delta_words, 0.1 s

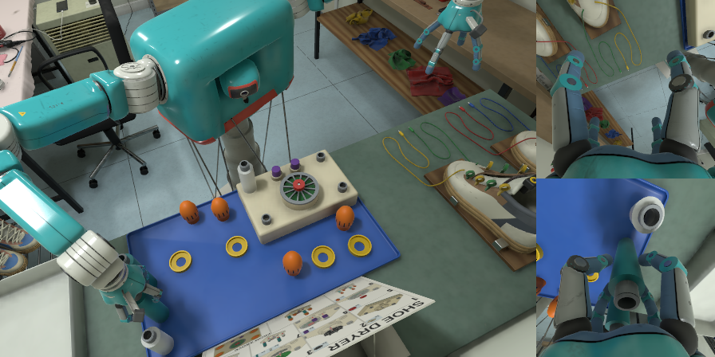R -343 699 222, 0 100 0, -100 0 7, 51, tips 0 -32 123, 32 0 123, 0 32 123, -30 0 124. L 381 486 708, 0 100 0, -72 0 -70, 126, tips 0 73 123, 73 0 123, 0 -73 123, -73 0 123. Base. Camera 1631, -7 80 60, 100 9 0

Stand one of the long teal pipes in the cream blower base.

R left 1 down 11 tipaway 0 close 8t500504500i495500500m500495500r506500500 L right 0 B500500500
